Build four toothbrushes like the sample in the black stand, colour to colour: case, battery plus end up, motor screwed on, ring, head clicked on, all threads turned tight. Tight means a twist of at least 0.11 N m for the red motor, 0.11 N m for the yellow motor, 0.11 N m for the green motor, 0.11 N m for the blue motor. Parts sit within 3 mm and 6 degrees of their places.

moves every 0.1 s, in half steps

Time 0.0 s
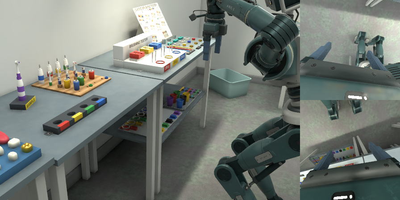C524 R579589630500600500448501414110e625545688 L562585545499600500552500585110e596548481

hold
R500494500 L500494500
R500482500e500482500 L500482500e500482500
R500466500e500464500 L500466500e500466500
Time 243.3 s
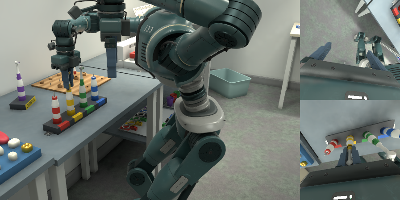C524 R426611528499600500544500590013e437563602 L478565441500600499493501600110e543528407

R499532502
R499536502
R499538502
R499532502
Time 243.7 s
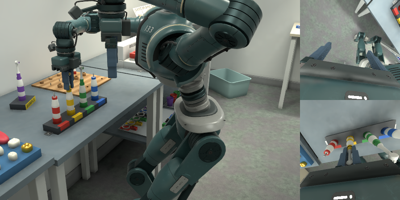C524 R426613528499600500544500590013e437564602 L478565441499600499493501600110e543528407

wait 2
R500522500
R500512500
R500504500
R500498500
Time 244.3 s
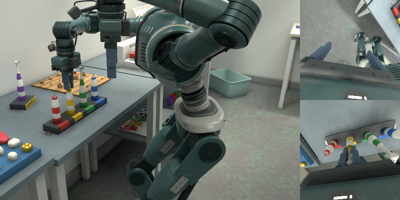C524 R426613528499600500544500590013e437564602 L478565441500600499493500600110e543528407

R500494500
R500492500
R500494500
hold
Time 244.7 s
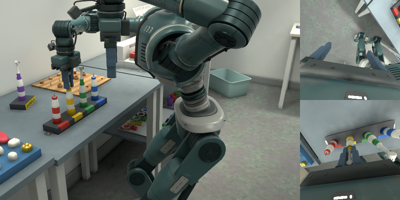C524 R426612528500600500544500590013e437563602 L478565441500600499493500600110e543528407

hold
R500504500
R500506500
R500506500
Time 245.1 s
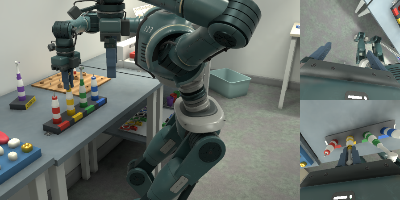C524 R426612528500600501544500590013e437563602 L478565441500600499493501600110e543528407

R500502500500500500510
hold
hold
hold
R500498500
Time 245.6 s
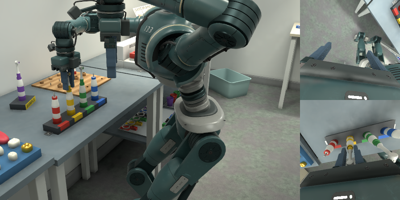C524 R426613528500600501544500590023e437563602 L478565441500600499493501600110e543528407

R500476500
R500450500
R502426501
R499418504
